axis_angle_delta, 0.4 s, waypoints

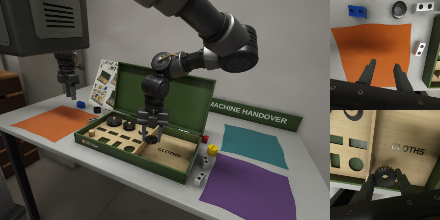R 293 -302 96, 0 0 -100, 25 -97 0, 47. L 453 172 131, 0 0 -100, -41 -91 0, 41. Base. Camera -266 -445 491, 89 16 -42, 22 -97 10

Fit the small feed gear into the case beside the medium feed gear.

right position: 11.8 5.7 -0.8; rotation: 0.00 -0.01 1.00 23.6; gripper: 3.9
left position: 0.0 0.0 0.0
